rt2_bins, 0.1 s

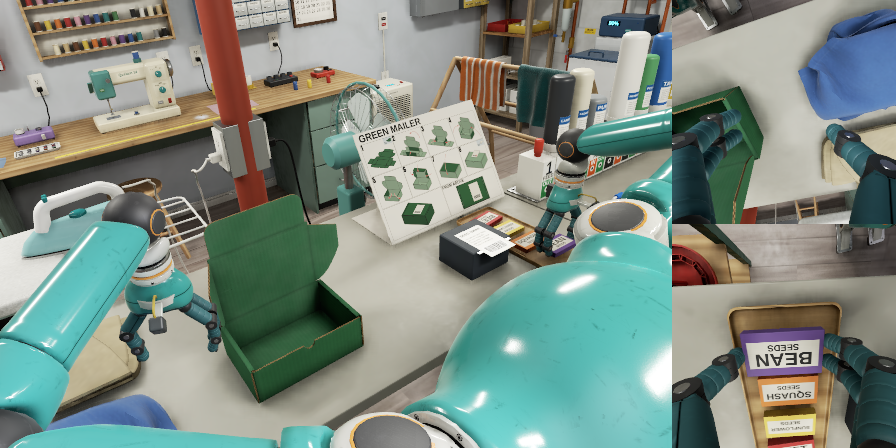R 299 -590 43, 0 3 -100, 19 98 3, 77, tips 0 -48 145, 12 46 147, -12 46 147. L 523 233 174, 10 -3 -99, 50 87 3, 88, tips 0 53 146, 12 -51 147, -12 -52 146. Base. Camera -72 392 674, 66 -56 -49, -68 -73 -9

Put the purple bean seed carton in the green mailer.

0 128 130 145 128 128 128 129 128 128 128 128 128 128 128 128 128 128 128 128 128 128 128 103 128 120 128 128 136 128 128 136 128 128 128 128
